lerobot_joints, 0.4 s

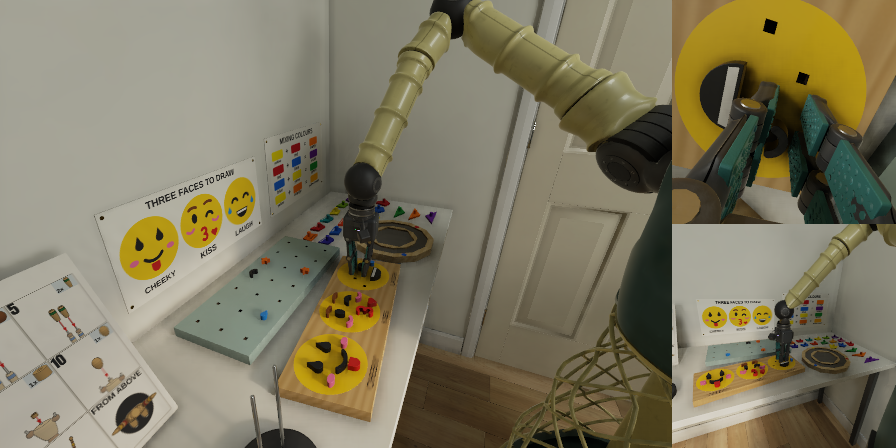R joints 144 47 3 122 -76 -40 -23, 569 -424 44, 0 0 -100, 90 -43 0, 20. Torso joints 568. Base. Camera 751 277 510, -15 -89 -43, -99 16 0
{"j1.pos": 143.5, "j2.pos": 47.4, "j3.pos": 2.8, "j4.pos": 122.3, "j5.pos": -75.8, "j6.pos": -40.0, "j7.pos": -23.4, "grip.pos": 18, "t1.pos": 568.1, "forward.pos": 0.0, "left.pos": 0.0, "turn_left.pos": 0.0}

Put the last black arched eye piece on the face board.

{"j1.pos": 144.9, "j2.pos": 47.8, "j3.pos": 2.8, "j4.pos": 122.5, "j5.pos": -75.1, "j6.pos": -41.2, "j7.pos": -24.0, "grip.pos": 18, "t1.pos": 570.4, "forward.pos": 0.1, "left.pos": 0.0, "turn_left.pos": 0.0}
